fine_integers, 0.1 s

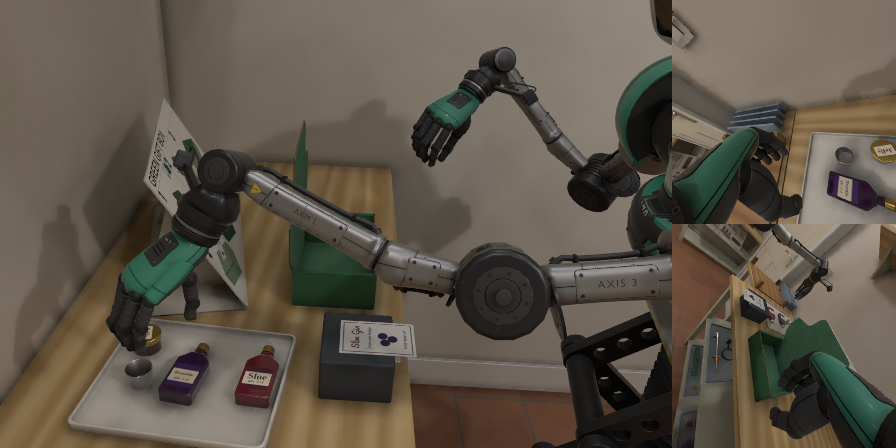R 424 -332 208, 27 0 -96, 49 86 14, 30, tips 15 25 124, 21 69 125, 4 70 125, -12 70 122, -28 72 109. L 729 256 181, -1 -9 -100, -71 -70 7, 58, tips 15 -11 124, 21 -84 125, 4 -83 125, -12 -84 122, -28 -86 109. Base. Camera 403 806 671, 17 -86 -49, -98 -21 4
42406,-33249,20778,7570,27736,1073,2974,1499,2456,12401,2097,6904,12512,407,6958,12510,-1242,7019,12174,-2765,7212,10936,72941,25610,18134,28225,-11695,363,5790,1455,-1058,12429,2099,-8356,12549,411,-8340,12535,-1243,-8387,12162,-2754,-8606,10904,0,0,0

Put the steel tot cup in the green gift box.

42412,-33237,20775,7575,27740,1076,3016,1512,2425,12406,2095,6924,12516,409,6985,12490,-1245,7012,12177,-2756,7243,10934,72941,25628,18117,28224,-11698,359,5805,1466,-1024,12431,2094,-8373,12549,411,-8354,12538,-1247,-8430,12163,-2702,-8588,10967,719,-1076,105
